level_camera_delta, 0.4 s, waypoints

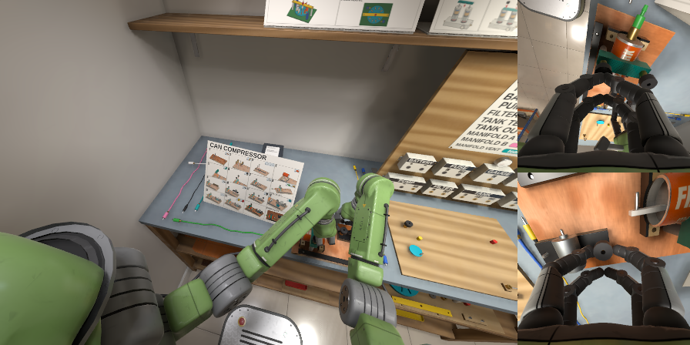R 345 680 326, 0 100 0, -92 0 39, 25, tips 18 -21 147, 18 20 147, -18 7 143, -18 -7 143. L 222 608 256, 26 97 1, 0 -1 100, 0, tips 18 4 145, 18 -5 146, -18 -5 146, -18 5 146. Base. Camera 750, 0 74 67, 100 0 0

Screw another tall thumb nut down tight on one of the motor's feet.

R490501501500430500511t500495499i500506500m500514503r500486503 L499512500499500500500t500483492i500527486m500524486r500476486 B500500500
